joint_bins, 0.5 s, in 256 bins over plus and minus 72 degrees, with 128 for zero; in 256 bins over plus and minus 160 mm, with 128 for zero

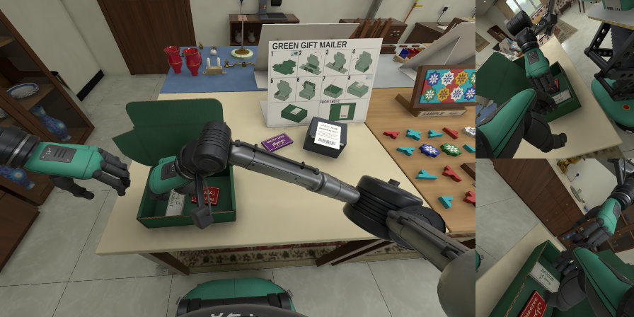R joints 55 17 -66 116 50 -74 -12, 354 130 887, 21 1 -98, -2 100 1, 49, tips 15 16 124, 21 80 125, 4 80 125, -13 79 122, -27 81 109. L joints -14 70 25 126 106 -80 -54, 344 278 928, -1 0 -100, -16 99 0, 51, tips 14 -14 124, 21 -80 125, 4 -80 125, -12 -81 122, -27 -82 109. Torso joints 236. Base. Head -3 43. Camera 140 -4 1282, 63 -4 -77, -5 -100 1

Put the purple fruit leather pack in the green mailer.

121 157 145 151 152 124 123 164 128 124 128 128 132 128 128 132 128 128 132 128 128 132 128 128 128 128 128 128 128 128 137 128 128 128 128 128 128 128 128 128 128 128 128 128 128 128 128 128 128 128 128 128
